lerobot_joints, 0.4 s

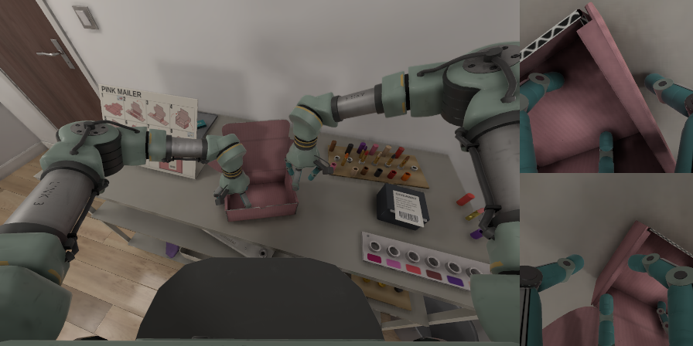R joints 105 21 -125 94 -99 75 128, 516 -128 112, 0 -6 -100, -13 99 -6, 57, tips 0 -37 147, 31 18 147, -31 18 147. L joints 83 22 -108 92 -121 81 147, 497 80 16, 1 -3 -100, -12 99 -3, 98, tips 0 55 146, 52 -30 146, -48 -28 146. Torso joints 382. Base. Head 0 49. Camera 103 2 613, 66 0 -75, 0 -100 0
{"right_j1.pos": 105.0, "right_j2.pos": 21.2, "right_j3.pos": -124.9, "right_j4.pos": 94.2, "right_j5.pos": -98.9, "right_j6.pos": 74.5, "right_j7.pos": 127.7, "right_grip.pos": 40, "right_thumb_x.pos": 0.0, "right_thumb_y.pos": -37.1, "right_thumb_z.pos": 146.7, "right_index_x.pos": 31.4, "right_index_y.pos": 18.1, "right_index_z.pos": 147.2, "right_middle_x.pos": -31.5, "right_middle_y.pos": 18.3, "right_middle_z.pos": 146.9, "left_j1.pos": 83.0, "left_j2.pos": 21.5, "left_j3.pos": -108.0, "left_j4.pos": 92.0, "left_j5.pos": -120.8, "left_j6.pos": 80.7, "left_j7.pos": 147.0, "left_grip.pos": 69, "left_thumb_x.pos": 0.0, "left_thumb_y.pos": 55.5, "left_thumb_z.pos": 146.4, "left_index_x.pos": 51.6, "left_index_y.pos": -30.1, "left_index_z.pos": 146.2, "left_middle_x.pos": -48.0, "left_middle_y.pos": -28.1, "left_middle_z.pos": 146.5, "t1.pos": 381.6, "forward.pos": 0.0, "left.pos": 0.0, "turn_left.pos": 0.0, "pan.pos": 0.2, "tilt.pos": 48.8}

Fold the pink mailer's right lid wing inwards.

{"right_j1.pos": 103.2, "right_j2.pos": 41.3, "right_j3.pos": -118.9, "right_j4.pos": 102.8, "right_j5.pos": -93.2, "right_j6.pos": 62.3, "right_j7.pos": 107.2, "right_grip.pos": 63, "right_thumb_x.pos": 0.0, "right_thumb_y.pos": -52.7, "right_thumb_z.pos": 146.5, "right_index_x.pos": 45.5, "right_index_y.pos": 26.6, "right_index_z.pos": 147.0, "right_middle_x.pos": -46.0, "right_middle_y.pos": 26.7, "right_middle_z.pos": 146.7, "left_j1.pos": 82.1, "left_j2.pos": 20.8, "left_j3.pos": -109.2, "left_j4.pos": 90.8, "left_j5.pos": -121.6, "left_j6.pos": 80.7, "left_j7.pos": 146.9, "left_grip.pos": 54, "left_thumb_x.pos": 0.0, "left_thumb_y.pos": 55.5, "left_thumb_z.pos": 146.4, "left_index_x.pos": 35.4, "left_index_y.pos": -20.9, "left_index_z.pos": 147.3, "left_middle_x.pos": -41.0, "left_middle_y.pos": -27.6, "left_middle_z.pos": 147.4, "t1.pos": 383.8, "forward.pos": 0.1, "left.pos": 0.2, "turn_left.pos": 0.0, "pan.pos": 0.2, "tilt.pos": 48.8}
